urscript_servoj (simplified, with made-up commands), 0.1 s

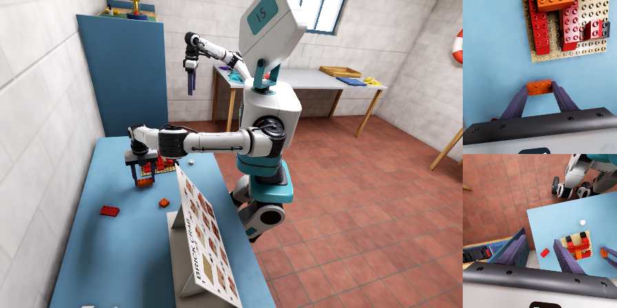R joints 113 63 -86 101 -74 111 -139, 418 -340 1075, 0 0 -100, 0 100 0, 74. L joints 92 19 -114 71 -80 68 -14, 544 124 792, 0 0 -100, -90 -43 0, 62. Torso joints 332. Base. Camera 201 873 1533, -4 -81 -58, -99 -4 12
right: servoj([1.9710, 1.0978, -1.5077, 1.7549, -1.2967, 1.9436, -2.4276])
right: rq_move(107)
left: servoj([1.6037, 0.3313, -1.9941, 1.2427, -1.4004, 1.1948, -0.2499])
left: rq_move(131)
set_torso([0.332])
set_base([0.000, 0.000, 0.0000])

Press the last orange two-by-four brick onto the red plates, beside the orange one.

left: servoj([1.6616, 0.3438, -1.9672, 1.2734, -1.3736, 1.2538, -0.2416])
left: rq_move(150)
set_base([0.000, 0.000, -0.0001])
